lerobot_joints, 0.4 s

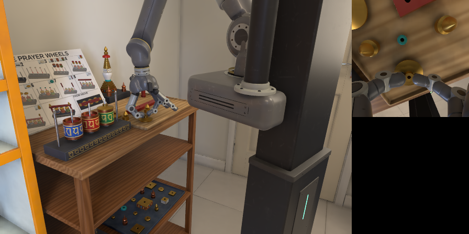R joints -2 35 12 124 -34 29 127, 478 80 26, -1 -7 -100, -13 -99 7, 11, tips 0 -20 158, 30 120 161, 0 14 160, -30 124 158. Torso joints 833. Base. Camera -381 669 396, 71 -62 -34, -65 -76 2
{"j1.pos": -2.5, "j2.pos": 35.3, "j3.pos": 12.1, "j4.pos": 124.2, "j5.pos": -33.7, "j6.pos": 28.7, "j7.pos": 127.3, "grip.pos": 7, "thumb_x.pos": 0.0, "thumb_y.pos": -20.5, "thumb_z.pos": 157.8, "index_x.pos": 30.3, "index_y.pos": 120.1, "index_z.pos": 161.1, "middle_x.pos": 0.0, "middle_y.pos": 13.9, "middle_z.pos": 159.8, "ring_x.pos": -30.3, "ring_y.pos": 124.0, "ring_z.pos": 157.7, "t1.pos": 832.9, "forward.pos": 0.0, "left.pos": 0.0, "turn_left.pos": 0.0}

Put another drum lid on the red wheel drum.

{"j1.pos": -2.9, "j2.pos": 29.8, "j3.pos": 14.2, "j4.pos": 126.7, "j5.pos": -31.7, "j6.pos": 32.2, "j7.pos": 126.1, "grip.pos": 0, "thumb_x.pos": 0.0, "thumb_y.pos": -16.3, "thumb_z.pos": 156.0, "index_x.pos": 30.3, "index_y.pos": 114.7, "index_z.pos": 165.4, "middle_x.pos": 0.0, "middle_y.pos": 8.1, "middle_z.pos": 157.5, "ring_x.pos": -30.3, "ring_y.pos": 111.8, "ring_z.pos": 167.2, "t1.pos": 832.9, "forward.pos": 0.0, "left.pos": 0.0, "turn_left.pos": 0.0}
